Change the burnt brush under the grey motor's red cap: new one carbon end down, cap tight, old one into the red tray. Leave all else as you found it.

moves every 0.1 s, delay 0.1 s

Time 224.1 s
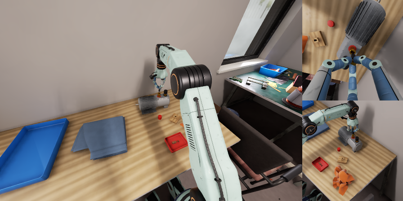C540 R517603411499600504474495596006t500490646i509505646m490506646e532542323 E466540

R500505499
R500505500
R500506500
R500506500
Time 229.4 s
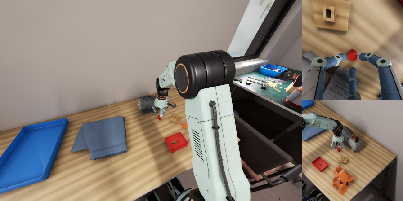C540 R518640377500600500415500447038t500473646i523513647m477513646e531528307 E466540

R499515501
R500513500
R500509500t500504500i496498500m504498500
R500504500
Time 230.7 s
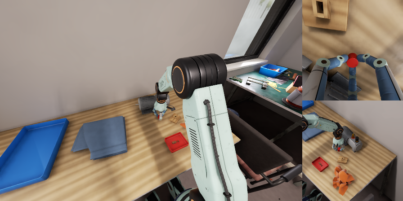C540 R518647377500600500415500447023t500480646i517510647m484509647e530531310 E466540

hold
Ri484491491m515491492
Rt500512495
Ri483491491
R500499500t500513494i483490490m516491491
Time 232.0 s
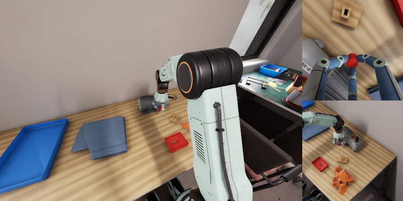C540 R518627381500600500430500428022t500480646i516509646m485509646e532526304 E466540

R499461537499471500500
R499467539499472500500
R499473537500476500500
R499477534501480500500
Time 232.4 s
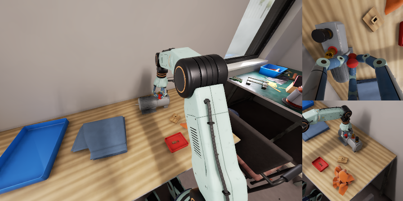C540 R517608399500600500470500405022t500480646i516509646m485509646e532534314 E466540

R500481531501484500500
R500488527500488500500
R500499520500491500500
R500510512500495500500
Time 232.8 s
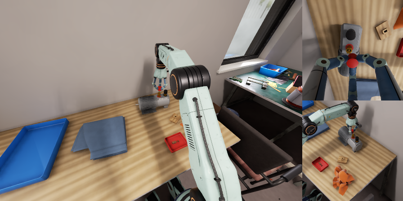C540 R517603410500600500489500401022t500480646i516509646m485509646e532545325 E466540

R500511506
R500509502500499500500t500514494m516490491
R500505500
R500502500
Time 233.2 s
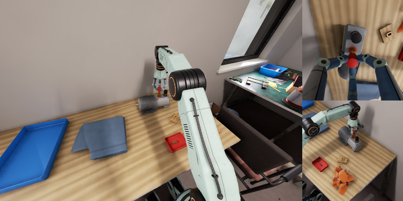C540 R517606412500600499492500400021t500480646i516509646m484509646e532547327 E466540

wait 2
R500501500
R499503500
R499504500
R500505500
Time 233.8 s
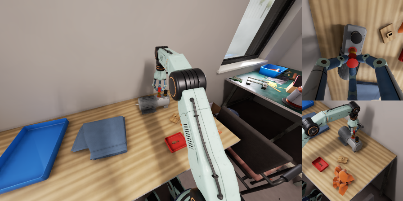C540 R517607412500600500492500400021t500480646i516509646m484509646e532546327 E466540

R500505500
R500505500
R500505500
R500504500
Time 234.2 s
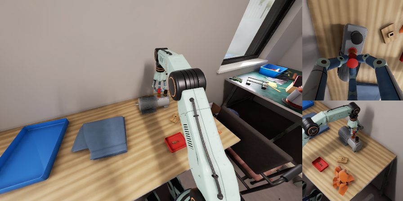C540 R517610412500600500492500400021t500480646i516509646m484509646e531546327 E466540

R500504500
R500505500
R500505500
R500505500
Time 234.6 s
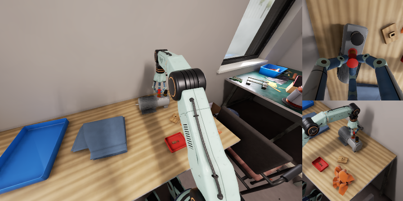C540 R517612412500600500492500400021t500480646i516509646m484509646e531547327 E466540

R500505500
R500505500
R499503501
R500500500
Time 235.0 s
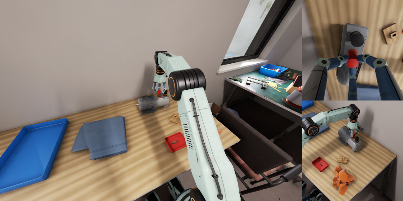C540 R517613412500600500492500400021t500481646i516509646m484509646e531546327 E466540

R500500500
hold
hold
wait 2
R499500501500525500500
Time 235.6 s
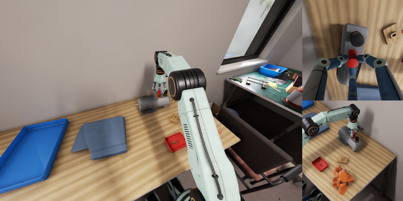C540 R517613412500600500492500400021t500481646i516509646m484509646e531546327 E466540

R499500501500550500500
R500501500500557500500
R500501500500557500500
R500500500500558500500
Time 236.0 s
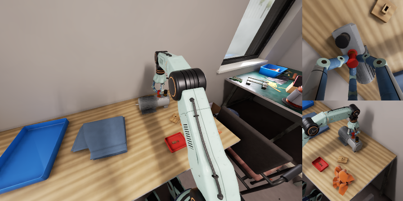C540 R517613412500600500429500430021t500481646i516509646m485509646e531546327 E466540

R500500500500558500500
R500501500500559499500
R500501500500558499500
R500500500500558500500
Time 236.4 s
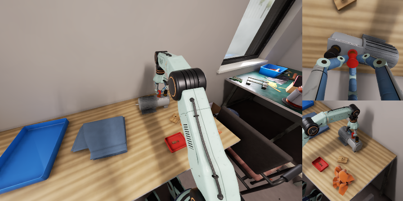C540 R517613412501600500402500522021t500481646i516509646m484509646e531546326 E466540

R500500500500558500500
R500501500500559500500
R500501500500558500500
R500500500500559500500
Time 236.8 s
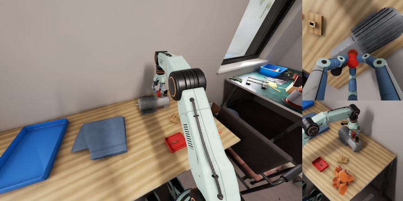C540 R517614412500600500456500590021t500481646i516509646m484509646e531546327 E466540

R500501500500558500500
R499501500500558500500
R499500500500558500500
R499501500500558500500
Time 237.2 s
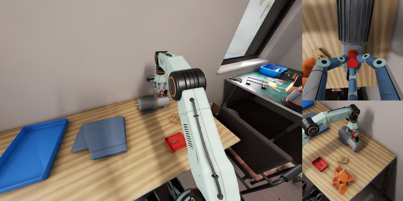C540 R517614412500600500531500595021t500481646i516509646m484509646e531546327 E466540

R499501500500559500500
R499501500500559500500
R499501501500558500500
R499501501500559499500
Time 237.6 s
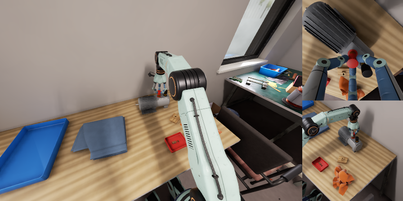C540 R517614412500600500594500535021t500481646i516509646m484509646e531546327 E466540

R499501501500558499500
R499501501500558500500
R500501501500558500500
R500501501500558500500
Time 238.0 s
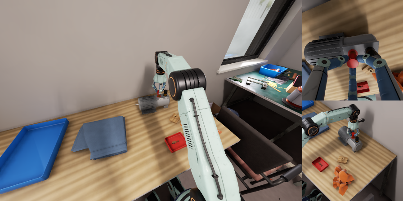C540 R517614412500600500586500449021t500481646i516510646m484510646e531546327 E466540

R499501501500554499500t500510495i487492493m512491494
R499500501500533499500t500503498i495497498m504497498
R500500501500509500500t500499500i501500500m499500500
R500499501500498500500t500497500i502501500m497501500
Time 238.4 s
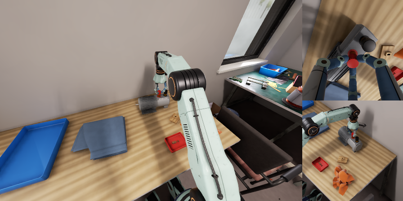C540 R517614412500600500541500409023t500481645i517510646m484510646e531547327 E466540

R500498500500492500500t500497500i502501500m497501500
R500498500500473500500
R500497500500453501500t500499500
R500498500500443501500
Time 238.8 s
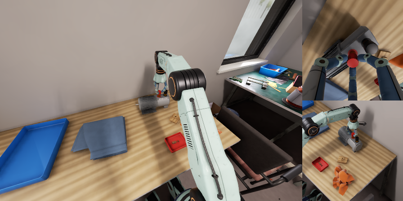C540 R517613412500600500565500424029t500478646i519511647m481511646e531546327 E466540

R500499500501442500500
R500500500501443500500t500499501i501501500m499501500
R500500500500442500500i502501500
R500500500499443500500t500499501m499501500
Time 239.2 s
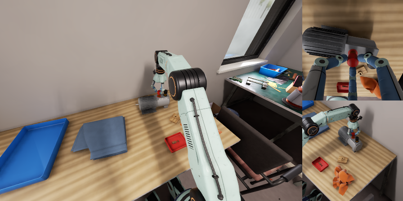C540 R517612412500600501600500502030t500477646i519512647m480512646e531546326 E466540

R500500500499442500500t500499500m499500500
R500500500500442501500
R500500500500442501500
R500500500500442500500
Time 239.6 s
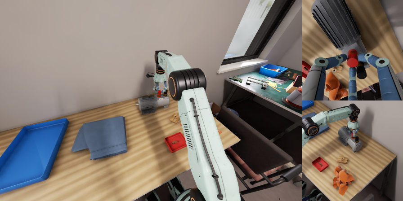C540 R517612412500600500553500585032t500476646i521512647m479512646e531546326 E466540

R500501500500442500500
R500500500500441500500
R501500500500442500500
R500500500500442501500
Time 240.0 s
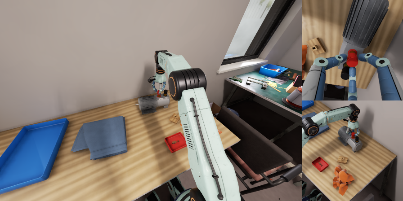C540 R517613412500600500468500595032t500476646i521512647m479512646e531546326 E466540

R500500500499442500500
R500500500500443500500
R500500500500442500500
R500500500500441500500
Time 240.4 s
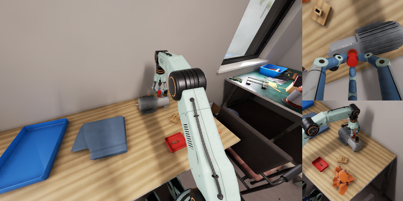C540 R517612412500600500406500535032t500476646i521512647m479512646e532546326 E466540

R500500500500442500500
R500500500500443500500
R500500500500443500500
R500500500500443500500
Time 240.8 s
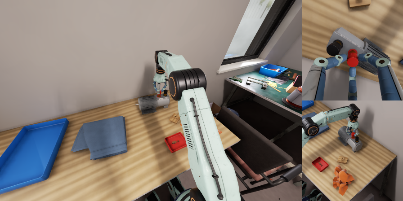C540 R517613412500600500413500450032t500476646i521512647m479512646e531546327 E466540

R500500500500442501500t500504500i496497500m504498500
R500501500500442501500
R500502500500446500500t500504500i496498500m504498500
R500501500500469500500t500504500i498499500m504498500
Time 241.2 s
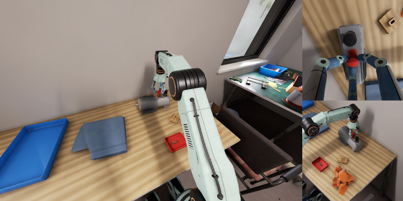C540 R517613412500600500472500404026t500479646i519511647m482511647e532546327 E466540

R500501500500491500500t500501500m501500500
Rt500505498i492495496m507496497
Rt500509496i486491493m513493493
Rt500510495m514492492
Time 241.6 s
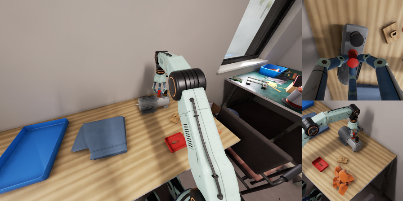C540 R517613412500600500489500401023t500481646i517510646m483509646e531546327 E466540

Rm513493493
R500499500500505500500
R500499500500525500500
R500499500500546500500
